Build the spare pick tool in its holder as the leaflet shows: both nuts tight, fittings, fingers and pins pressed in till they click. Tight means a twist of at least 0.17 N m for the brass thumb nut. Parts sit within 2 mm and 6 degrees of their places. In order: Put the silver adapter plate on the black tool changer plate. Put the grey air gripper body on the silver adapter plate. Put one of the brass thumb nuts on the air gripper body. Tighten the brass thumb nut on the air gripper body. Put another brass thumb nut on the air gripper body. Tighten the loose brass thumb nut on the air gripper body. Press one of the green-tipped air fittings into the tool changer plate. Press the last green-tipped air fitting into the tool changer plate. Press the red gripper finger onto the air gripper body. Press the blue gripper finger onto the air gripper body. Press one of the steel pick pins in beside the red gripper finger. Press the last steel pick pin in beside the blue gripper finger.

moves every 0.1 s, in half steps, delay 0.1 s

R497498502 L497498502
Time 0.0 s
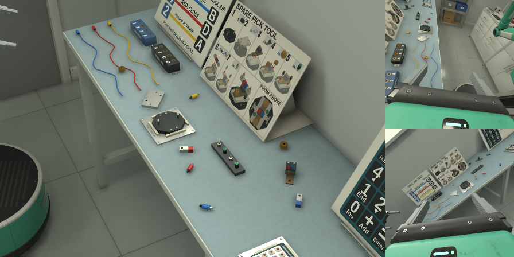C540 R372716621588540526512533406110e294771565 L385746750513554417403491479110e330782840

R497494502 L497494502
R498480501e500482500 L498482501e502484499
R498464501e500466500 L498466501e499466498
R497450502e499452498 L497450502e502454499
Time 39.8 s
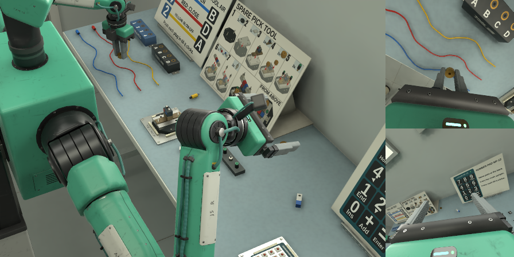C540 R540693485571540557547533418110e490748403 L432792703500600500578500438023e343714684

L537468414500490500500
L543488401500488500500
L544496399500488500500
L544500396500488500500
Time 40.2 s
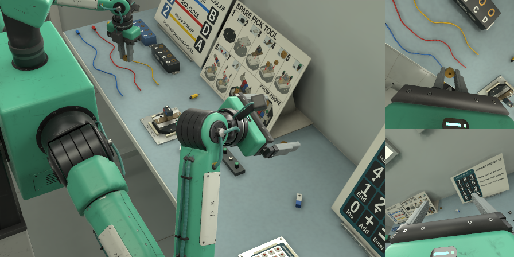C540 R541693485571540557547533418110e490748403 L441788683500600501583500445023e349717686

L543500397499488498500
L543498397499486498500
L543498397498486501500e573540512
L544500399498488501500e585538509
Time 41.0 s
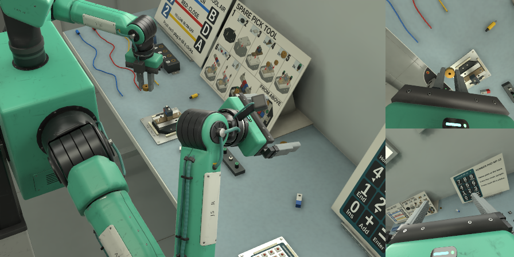C540 R541693485571540557547533418110e490748403 L461788639500600500592500462023e381735689

L540512408499488498500
L529526431500492500500
L518540456500496500500
L506540480499498498500
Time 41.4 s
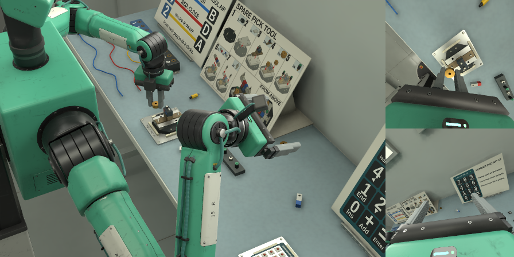C540 R541693485571540557547534418110e490748403 L468793623500600500595500467023e397745685

L500530493
L497520499
L498512501500500500500
hold
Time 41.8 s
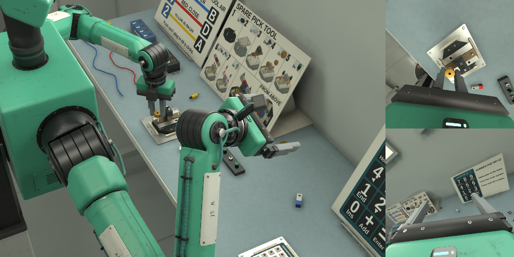C540 R540693485571540557547533418110e490748403 L468798622500600500595500468023e397747684

hold
hold
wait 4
L496504500
L496508500
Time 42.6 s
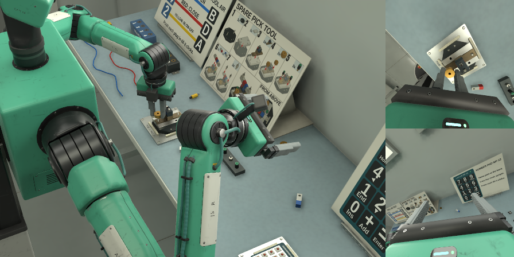C540 R541693485571540557547533418110e490748403 L468799623500600500595500468023e397747684

L497508499
L498506501
L498504501
L498504501
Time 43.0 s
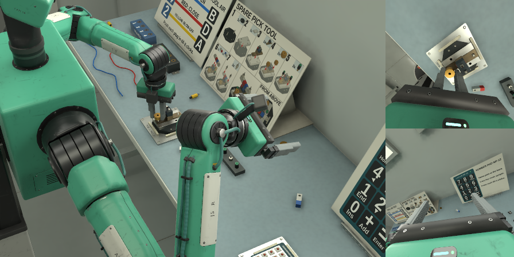C540 R541693485571540557547533418110e490748403 L468801623500600500595500468023e396748683

L497504499
L497504499
hold
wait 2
L497502499498546501500e503486505
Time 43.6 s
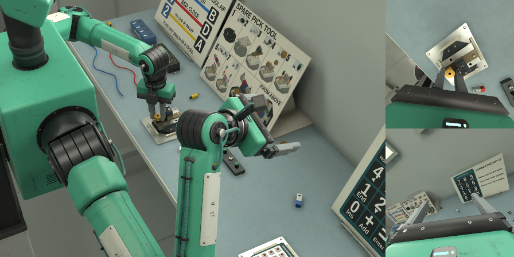C540 R541693485571540557547533418110e490748403 L468801623500600500595500468023e396748683

L497502499498594501500
L497502499498614501500
L497502499498618501500
L497502499498618501500
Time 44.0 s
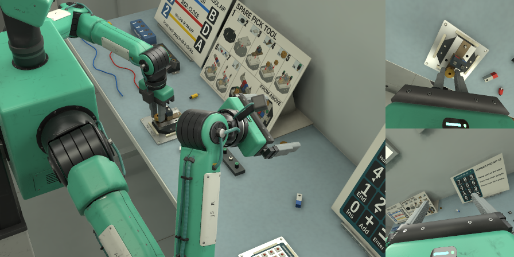C540 R541693485571540557547533418110e490748403 L468801623500600500565500424023e397745684

L497502499498616501500e510480505
L497502499498616501500
L497502499500616500500
L497502499500616500500e510476505
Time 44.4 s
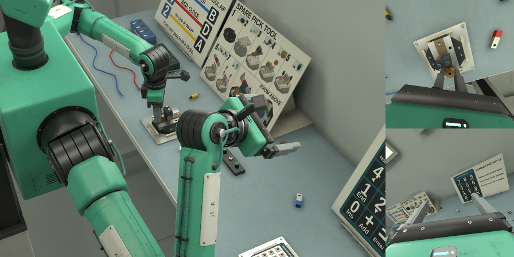C540 R541693485571540557547533418110e490748403 L468801623500600500474500404023e399740686

L497502499498616501500
L497502499498616501500
L497502499500616500500
L497502499501618502500
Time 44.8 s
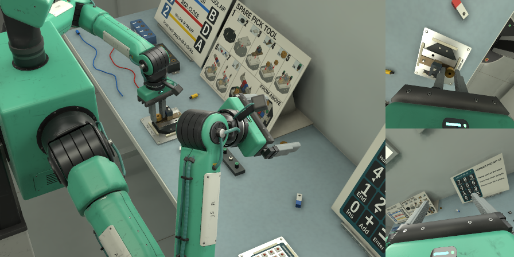C540 R541693485571540557547533418110e490748403 L468801623500600501410500456023e400735687

L499502498499618503500
L499502498498616501500e509478504
L499502498500616500500
L497502499500616500500
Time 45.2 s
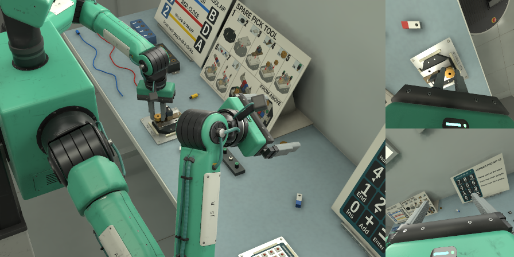C540 R540693485571540557547533418110e490748403 L468801623500600501408500540023e402731687

L499502498498618501500
L497502499500616500500
L497502499500614500500e510480501
L497502499501616502500
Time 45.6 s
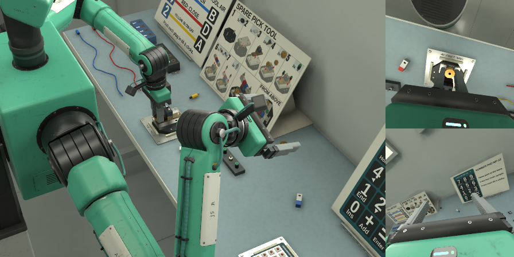C540 R541693485571540557547533418110e490748403 L468801623501600500470500595023e403728688

L497502499500610500500
L497502499500570500500
L497502499500526500500
hold
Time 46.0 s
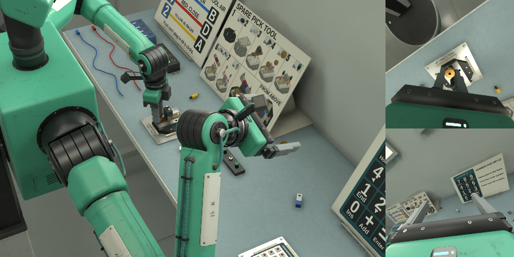C540 R541693485571540557547533418110e490748403 L468801623501600500531500595023e403725688

hold
L497502499500500500510
L497502499500500500505
hold
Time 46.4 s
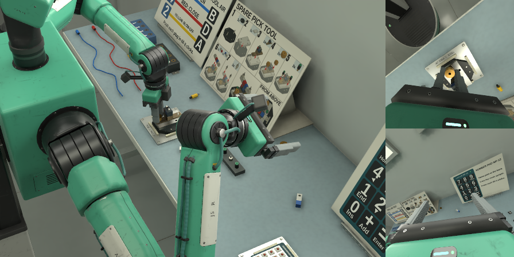C540 R541693485571540557547533418110e490748403 L468802623501600500532500595031e403726688

hold
L497496499500492500500
L497484499501452502500
L498472501501410502500
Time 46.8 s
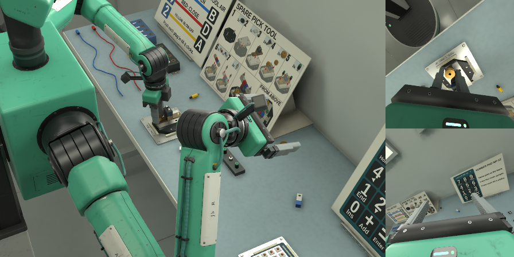C540 R541693485571540557547533418110e490748403 L468801623501600500526500597028e403726688

L498470501500390500500e497500499
L497476499499386498500e496500500
L497482499500386500500e497506499
L498486501500384500500e497510499
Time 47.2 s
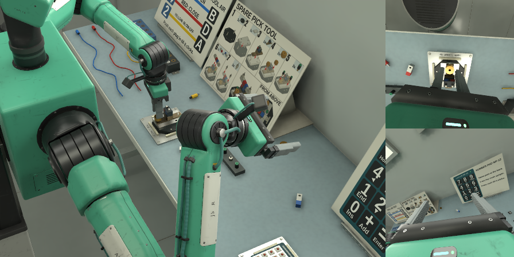C540 R541693485571540557547533418110e490748403 L468796622500600500448500585028e402726688

L498492501500386500500e497510499
L497496499500384500500
L498498501500384500500
L497500502502386499500
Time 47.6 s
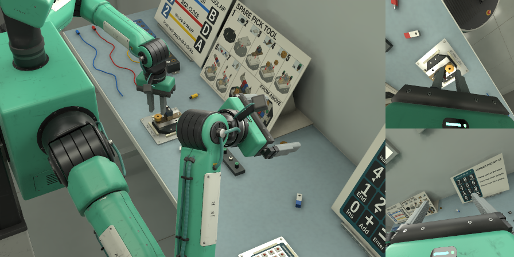C540 R541693485571540557547533418110e490748403 L468794622500600500401500516028e402729688

L498498501501386497500
L497498499501386497500e496512498
L497500499500384500500
L497500499500384500500
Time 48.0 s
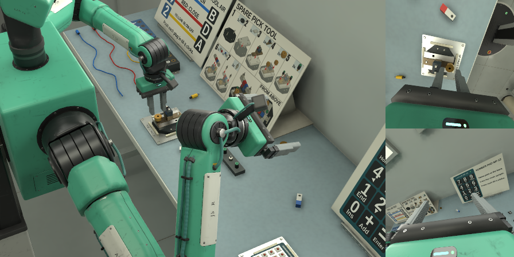C540 R541693485571540557547533418110e490748403 L468794623500600500423500437028e400732687

L498500501500384500500
L498500501500386500500e498514497
L498506501502384499500
L497512499502386499500
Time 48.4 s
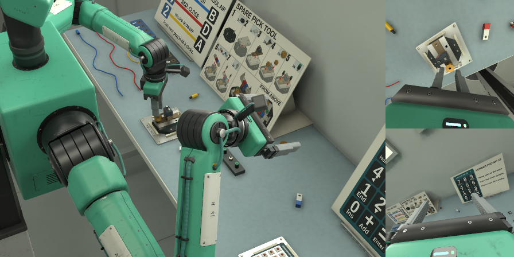C540 R541693485571540557547533418110e490748403 L468795623500600500487500401028e400735687

L497516499500386500500
L497518499500384500500e495520496
L498522501502384499500
L498524501502392499500
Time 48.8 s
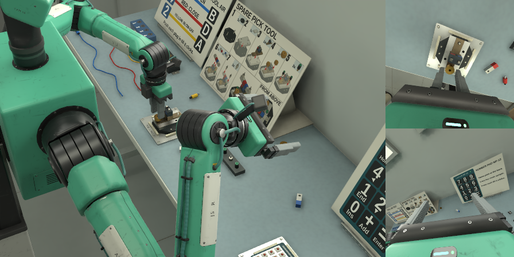C540 R541693485571540557547533418110e490748403 L468799623500600500574500433028e398741685

L497516499500432500500
hold
hold
hold
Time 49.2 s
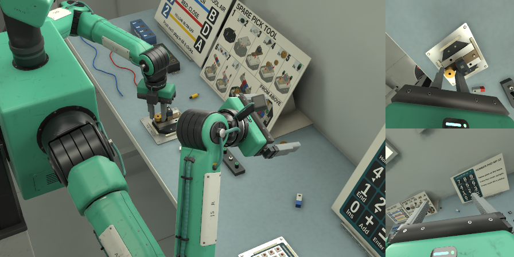C540 R541693485571540557547533418110e490748403 L468801623500600500595500468028e398744685

L497500499500500500472
hold
hold
hold
L497498502500526500500
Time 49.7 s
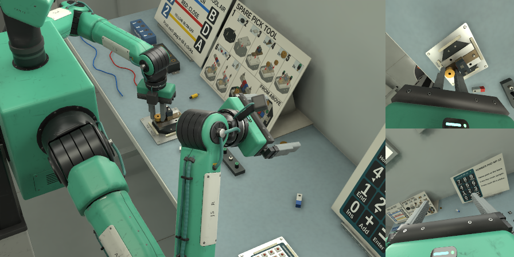C540 R541693485571540557547533418110e490748403 L468801622500600500595500468023e398744685

L498500501500570500500
L497500499500604500500
L497500499500616500500e509478506
L497500499500616500500
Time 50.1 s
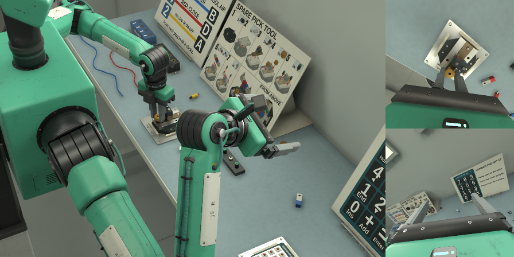C540 R541693485571540557547533418110e490748403 L468801623500600500564500423023e399741686

L497500499498614501500
L497500499498614501500
L497500499500616500500e508478505
L497500499498616501500
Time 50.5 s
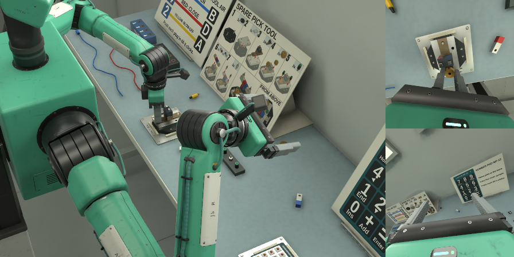C540 R541693485571540557547533418110e490748403 L468801623500600500483500401023e400737687

L497500499498614501500
L497500499500616500500
L497500499498616501500
L497500499498614501500e509478504
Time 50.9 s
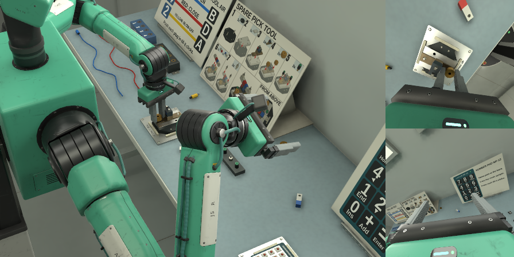C540 R541693485571540557547533418110e490748403 L468801623500600500415500448023e401733687

L497500499500614500500
L497500499500616500500
L497498499498616501500
L497498499498616501500
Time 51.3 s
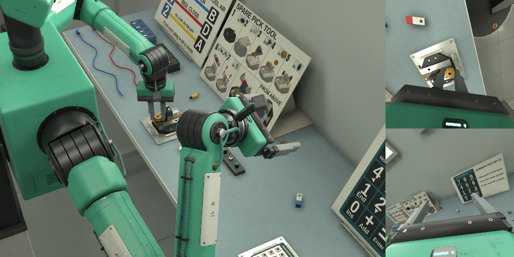C540 R541693485571540557547533418110e490748403 L468802623501600500402500519023e402730688

L499500498500616500500e512482500
L499500498500616500500
L499500498500616500500
L497500499500614500500e512478500
